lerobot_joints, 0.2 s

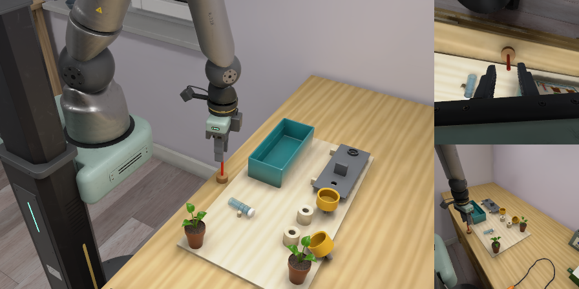R joints 74 22 16 146 -24 15 38, 188 -249 96, 0 1 -100, 96 28 0, 32. Torso joints 533. Camera -506 -671 722, 68 43 -60, 53 -85 0
{"j1.pos": 74.5, "j2.pos": 22.5, "j3.pos": 16.1, "j4.pos": 145.6, "j5.pos": -24.2, "j6.pos": 14.5, "j7.pos": 37.6, "grip.pos": 29, "t1.pos": 533.0}

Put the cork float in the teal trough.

{"j1.pos": 68.6, "j2.pos": 25.9, "j3.pos": 10.5, "j4.pos": 145.3, "j5.pos": -27.0, "j6.pos": 10.5, "j7.pos": 41.7, "grip.pos": 29, "t1.pos": 533.1}
